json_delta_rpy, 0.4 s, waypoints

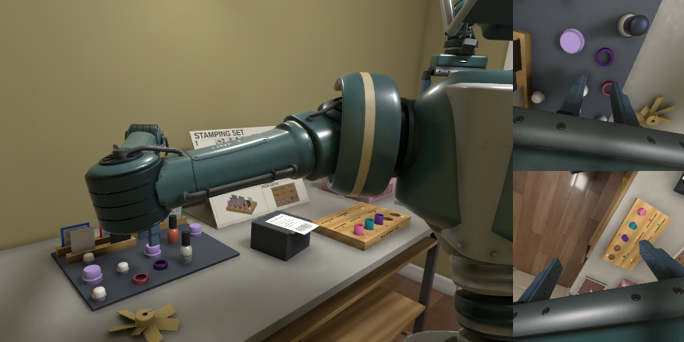R 411 -69 379, 0 0 -100, 0 100 0, 110. L 191 594 86, 1 0 -100, -63 -77 0, 35. Base. Camera -482 317 414, 97 8 -24, 9 -99 5

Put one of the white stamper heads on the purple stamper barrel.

{"right": {"position": {"x": -0.3, "y": 0.2, "z": 0.0}}, "left": {"position": {"x": -25.0, "y": 51.8, "z": -28.5}, "rotation": {"roll": 0.5, "pitch": 0.1, "yaw": 0.0}}}
